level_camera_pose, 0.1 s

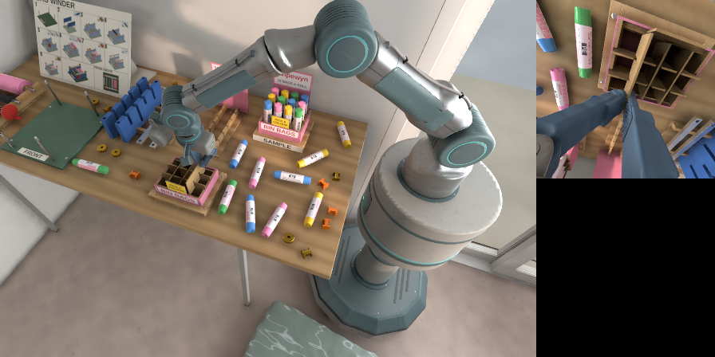R -181 735 600, 4 98 18, -94 -3 34, 2. Base. Camera 827, 2 80 59, 100 -2 0
R455684400504598518406497534002 B500500500

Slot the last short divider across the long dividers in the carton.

R455685400504598518406497534000
